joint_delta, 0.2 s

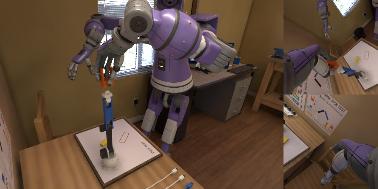R joints 118 79 -116 135 -130 62 -113, 400 -261 241, 0 0 -100, 100 0 0, 96, tips 15 -12 123, 21 106 124, 4 106 125, -13 107 122. L joints 94 39 -59 76 106 -85 -70, 541 138 368, 27 -6 -96, 21 98 -1, 15, tips 15 -31 124, 21 -61 125, 4 -60 125, -12 -55 122. Torso joints 516. Base. Camera 863 564 574, -68 -59 -44, -67 74 4

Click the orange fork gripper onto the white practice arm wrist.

R500500500500500499499500 L489502498504492511496485t501484495i499509497m500507497r500499500
